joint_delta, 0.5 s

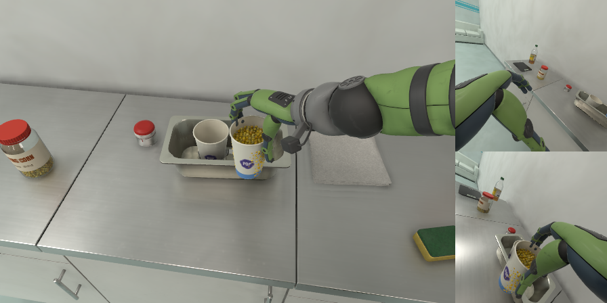R joints 5 24 1 102 64 -6 -85, 754 -300 233, 31 1 -95, 95 6 31, 86, tips 15 -9 145, 23 92 144, 6 92 144. L joints 2 -1 -9 133 -77 -15 100, 562 234 294, 30 -67 -68, -93 -37 -5, 118, tips 15 27 141, 23 -110 144, 6 -110 144. Torso joints 519. Camera 435 -1 675, 54 -39 -74, -60 -80 -1

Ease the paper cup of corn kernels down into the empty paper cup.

R287576201391598655489485t500504501i500497500m500499500 L500500500500499499501500
